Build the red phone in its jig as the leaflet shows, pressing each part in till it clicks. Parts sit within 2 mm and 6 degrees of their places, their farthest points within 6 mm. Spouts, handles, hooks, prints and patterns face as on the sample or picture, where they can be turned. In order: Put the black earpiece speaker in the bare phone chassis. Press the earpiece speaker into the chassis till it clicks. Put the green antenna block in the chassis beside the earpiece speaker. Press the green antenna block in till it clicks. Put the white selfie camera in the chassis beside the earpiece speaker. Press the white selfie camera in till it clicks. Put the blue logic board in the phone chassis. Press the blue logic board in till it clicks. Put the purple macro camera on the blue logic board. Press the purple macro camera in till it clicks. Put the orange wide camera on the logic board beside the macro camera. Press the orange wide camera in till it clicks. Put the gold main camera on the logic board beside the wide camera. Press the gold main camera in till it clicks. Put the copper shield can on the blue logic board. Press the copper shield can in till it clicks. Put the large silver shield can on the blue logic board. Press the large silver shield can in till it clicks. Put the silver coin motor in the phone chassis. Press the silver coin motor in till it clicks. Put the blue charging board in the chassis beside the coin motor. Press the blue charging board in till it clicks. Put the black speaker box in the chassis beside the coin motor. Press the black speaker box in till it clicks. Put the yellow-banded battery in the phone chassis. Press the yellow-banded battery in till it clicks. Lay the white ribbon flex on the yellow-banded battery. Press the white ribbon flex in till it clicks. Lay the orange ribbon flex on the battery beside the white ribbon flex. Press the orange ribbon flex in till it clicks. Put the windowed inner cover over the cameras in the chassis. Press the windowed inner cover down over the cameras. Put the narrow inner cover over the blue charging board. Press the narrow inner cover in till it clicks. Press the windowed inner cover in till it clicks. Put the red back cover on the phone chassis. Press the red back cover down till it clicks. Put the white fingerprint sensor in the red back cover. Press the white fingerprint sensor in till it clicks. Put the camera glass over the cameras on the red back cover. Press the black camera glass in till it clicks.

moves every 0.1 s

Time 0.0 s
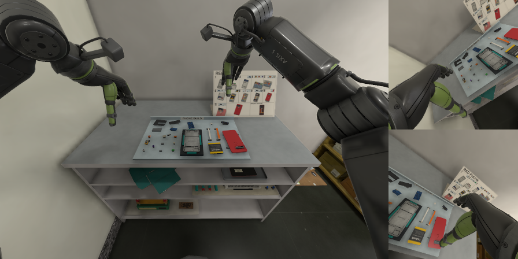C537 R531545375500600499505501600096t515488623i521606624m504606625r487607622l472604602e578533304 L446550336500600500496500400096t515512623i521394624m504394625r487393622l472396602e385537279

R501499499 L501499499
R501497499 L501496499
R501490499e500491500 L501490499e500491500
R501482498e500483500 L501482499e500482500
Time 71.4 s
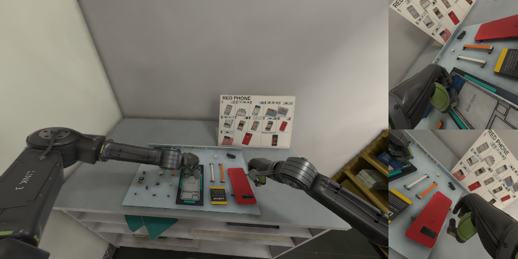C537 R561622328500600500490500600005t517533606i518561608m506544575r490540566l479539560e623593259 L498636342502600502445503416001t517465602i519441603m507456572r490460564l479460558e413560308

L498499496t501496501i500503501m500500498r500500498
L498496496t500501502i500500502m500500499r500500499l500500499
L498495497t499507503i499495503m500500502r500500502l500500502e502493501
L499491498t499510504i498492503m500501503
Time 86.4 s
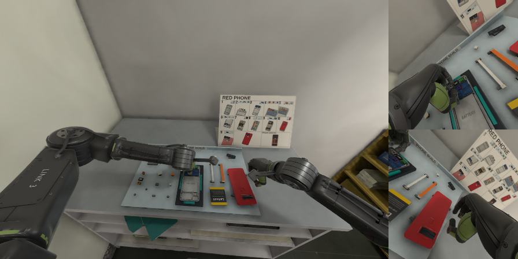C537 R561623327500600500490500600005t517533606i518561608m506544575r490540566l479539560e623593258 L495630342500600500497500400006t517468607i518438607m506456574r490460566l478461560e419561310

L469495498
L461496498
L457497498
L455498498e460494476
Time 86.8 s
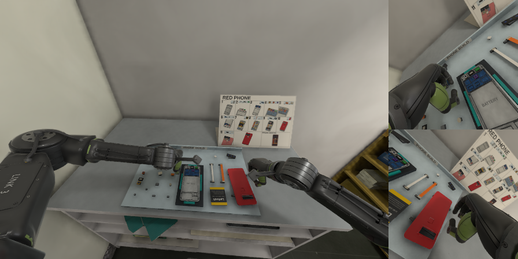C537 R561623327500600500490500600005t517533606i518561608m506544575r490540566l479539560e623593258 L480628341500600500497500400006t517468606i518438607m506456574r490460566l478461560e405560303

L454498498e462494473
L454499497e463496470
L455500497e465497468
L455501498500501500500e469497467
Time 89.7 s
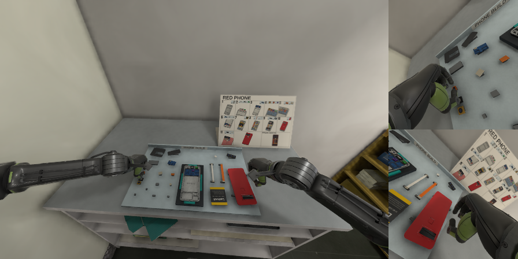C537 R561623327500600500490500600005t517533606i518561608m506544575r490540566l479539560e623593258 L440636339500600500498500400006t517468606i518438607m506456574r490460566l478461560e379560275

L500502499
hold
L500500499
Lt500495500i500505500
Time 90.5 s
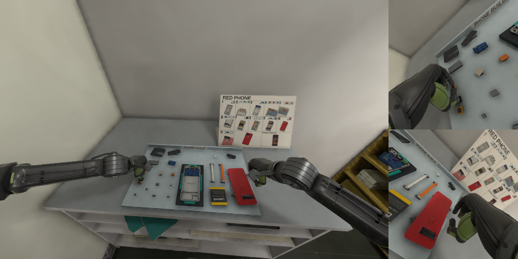C537 R561623327500600500490500600005t517533606i518561608m506544575r490540566l479539560e623593258 L440637339500600500498500400000t517464607i518442608m506456574r490460566l478461560e379560275

Lm500500497r500500497l501500498
Lt500499499i501503499l501500497
Lm500500497r500500497
Lm500500497r500500497l500500498
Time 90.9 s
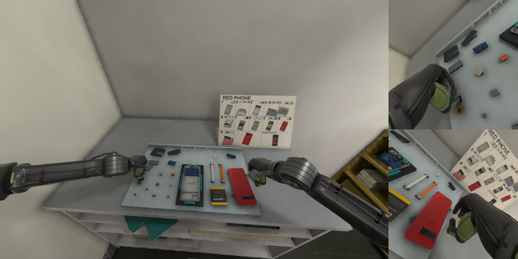C537 R561623327500600500490500600005t517533606i518561608m506544575r490540566l479539560e623593258 L440637339500600500498500400000t518465606i519443608m506456571r490460563l479461557e379560275

Lt500498499i500502499r500499498l500499498
Lm500500498
hold
L500497499
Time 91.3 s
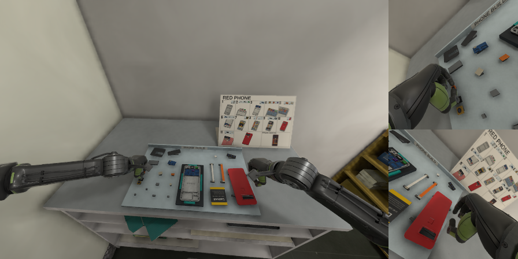C537 R561623327500600500490500600005t517533606i518561608m506544575r490540566l479539560e623593258 L440637339500600500498500400001t517465606i519443608m506456568r490459561l479460555e379560275

L500496499
L500493499
L501491499
L506490499
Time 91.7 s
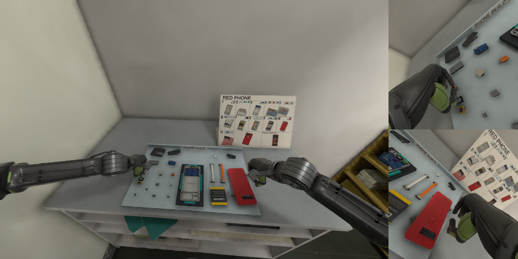C537 R561623327500600500490500600005t517533606i518561608m506544575r490540566l479539560e623593258 L440635339500600500498500400000t517465606i519443608m506456568r490459561l479460555e379560275

L513490499
L522491500e510494517
L531492501
L541493501
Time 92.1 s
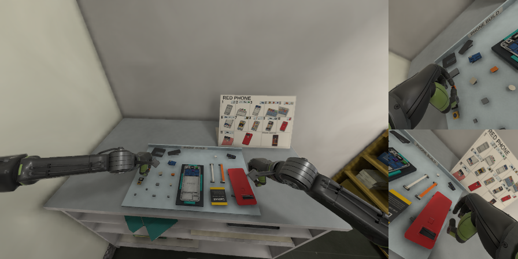C537 R561623327500600500490500600005t517533606i518561608m506544575r490540566l479539560e623593258 L449631340500600500498500400000t517465606i519443608m506456568r490459561l479460555e383558282

L548495500
L550495500
L550497500e540502535
L550499500e541502532
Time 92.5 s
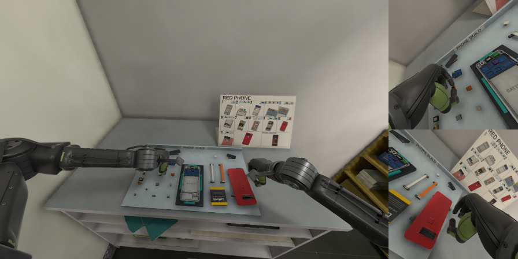C537 R561623327500600500490500600005t517533606i518561608m506544575r490540566l479539560e623593258 L470630341499600500498500400000t517465606i519443608m506456568r490459561l479460555e398559297

L549499500e542503528
L545500500e541505523
L539501500e538505518
L530502500e528506512
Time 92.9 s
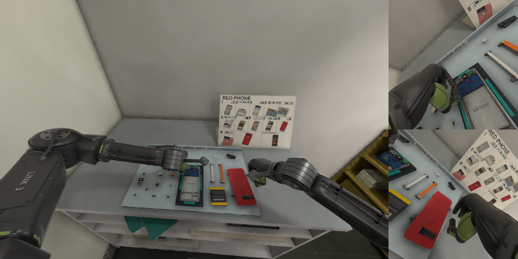C537 R561623327500600500490500600005t517533606i518561608m506544575r490540566l479539560e623593258 L490631342499600500498500400000t517465606i519443608m506456568r490459561l479460555e415562308

L521503500e522505508
L511502499
L504501499
hold
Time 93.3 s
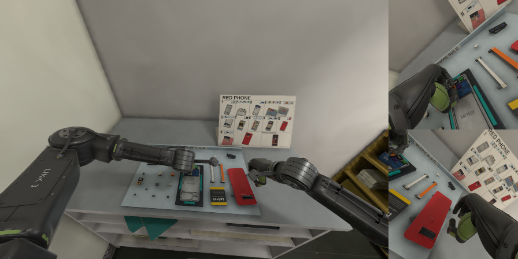C537 R561623327500600500490500600005t517533606i518561608m506544575r490540566l479539560e623593258 L496631342499600500498500400000t517465606i519443608m506456568r490459561l479460555e421563310

hold
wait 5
L498499499
hold
hold
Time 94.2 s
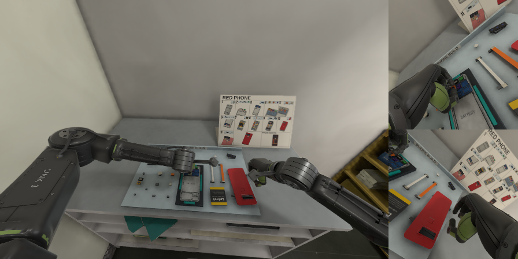C537 R561623327500600500490500600005t517533606i518561608m506544575r490540566l479539560e623593258 L496632342499600500498500400000t517465606i519443608m506456568r490459561l479460555e421563310

hold
L498501500500500499500
L497503501
L497504501
L498504500
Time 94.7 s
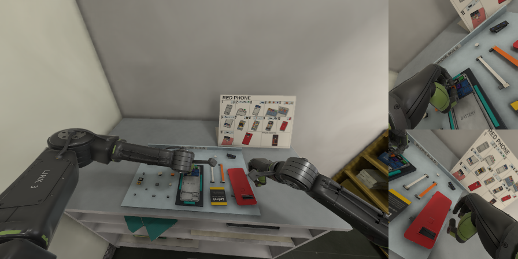C537 R561623327500600500490500600005t517533606i518561608m506544575r490540566l479539560e623593258 L495633342500600500498500400000t517465606i519443608m506456568r490459561l479460555e420564310

L499503499
hold
Lt501497499
Lt501498499
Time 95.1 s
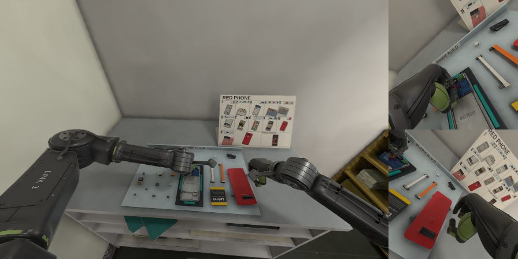C537 R561623327500600500490500600005t517533606i518561608m506544575r490540566l479539560e623593258 L495634342500600500498500400000t517465606i519443608m506456568r490459561l479460555e420564310

Lt500499500i500501500
L499500498t500501500i500499500
Lt500503500i500497500
L499499499t500503500
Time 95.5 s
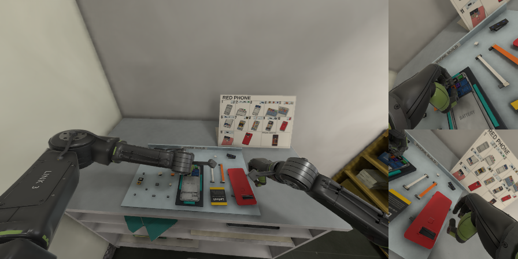C537 R561623327500600500490500600005t517533606i518561608m506544575r490540566l479539560e623593258 L495634342500600500498500400002t518466606i519442608m506456568r490459561l479460555e420564310

L499497499t500501500i500497500m500500501r500500501l500500501
L499496499m500500503r500500502l500500502
L497493498m500500504r500501503l500501503
L495491497m500500504r500501503l500501503
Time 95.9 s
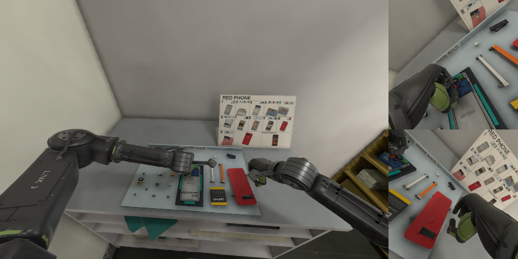C537 R561623327500600500490500600005t517533606i518561608m506544575r490540566l479539560e623593258 L495633342500600500498500400004t518467606i519439608m506456571r491459563l479460557e419564310

L496493498m500500503
Lr500500502
Ll500500501
hold
Lt500495500i500505500
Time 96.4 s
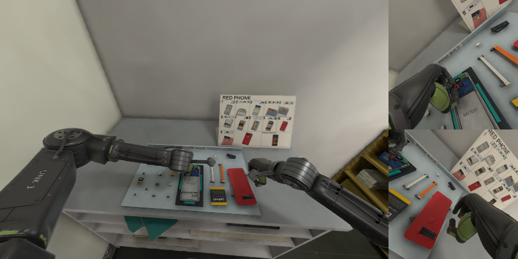C537 R561623327500600500490500600005t517533606i518561608m506544575r490540566l479539560e623593258 L494631342500600500498500400004t518467606i519439608m506457574r491460566l478461559e418563309

L500500499
L500501500i500505500
L500501501i501505500
L501501501i501505500
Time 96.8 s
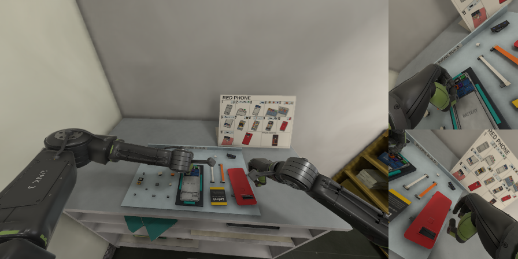C537 R561623327500600500490500600005t517533606i518561608m506544575r490540566l479539560e623593258 L494632342500600500498500400000t518462606i519445608m507457574r491460566l478461560e419563309

L501501500t500499500
L501501500t500497500
L500501500t500496500
L499501499t500496500
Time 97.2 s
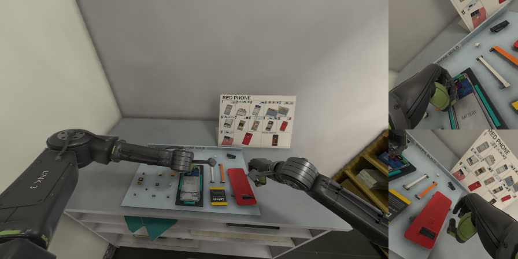C537 R561623327500600500490500600005t517533606i518561608m506544575r490540566l479539560e623593258 L495633342500600500498500400000t518460607i519448608m507457574r491460566l478461560e419564310

L499502499t500499499i500502499
L499504499t500499498i500504498m500500498r499500498l501500498
L499507499t501496497i501506497m500500497r500500497
L499510499t501490494i502510494m500500497l501500497
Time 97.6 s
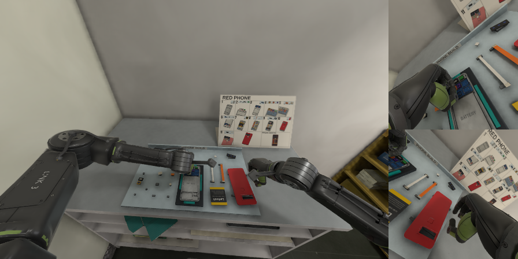C537 R561623327500600500490500600005t517533606i518561608m506544575r490540566l479539560e623593258 L495634343501600501498501400000t517460605i519449607m507456572r490460564l479461558e420565310

L499514498t502485491i503514491m500500497r500500497e502506500
L499517498m500500497r500500497l500500498e503507500
L498519499t503485493m500500497l500500498e503508500
L498520498m500500497r500500497l500500498
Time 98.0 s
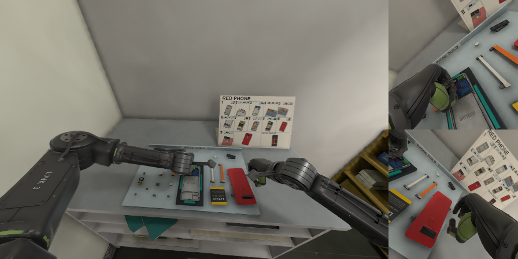C537 R561623328500600500490500600005t517533606i518561608m506544575r490540566l479539560e623593259 L495635344501600502498502400000t517461604i520450605m507456568r490460561l479461555e420566311

L498520498m500500497l501499498
Li503513494m500500497r500499497l500499498
Lm500500497l500499498
Ll500499498
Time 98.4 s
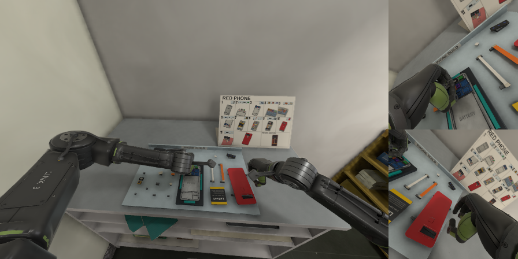C537 R561623328500600500490500600005t517533606i518561608m506544575r490540566l479539560e623593259 L495635344502600502498502400000t517461603i520450605m507456564r491459558l479459553e420565311

L498518498m500499498r499499498
L498509498l500499499
L498499498
L498497498t502491496i501507496m500500502r500500502l500500501
